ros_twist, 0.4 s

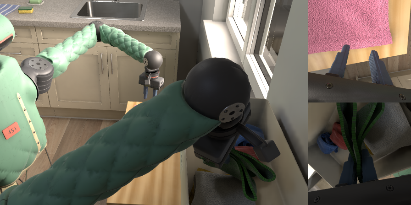R 907 -290 524, 15 43 -89, -30 -84 -45, 10. L 512 504 70, -5 -1 -100, -98 17 5, 36. Camera 896 -751 933, -23 79 -56, 96 29 3

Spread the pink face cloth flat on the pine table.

right_twist: {linear: {x: -0.005, y: -0.005, z: 0.003}, angular: {x: 0.00, y: 0.00, z: 0.00}}
right_gripper: {position: 0.005}
left_twist: {linear: {x: 0.001, y: -0.002, z: 0.000}, angular: {x: 0.00, y: 0.00, z: 0.00}}
left_gripper: {position: 0.036}
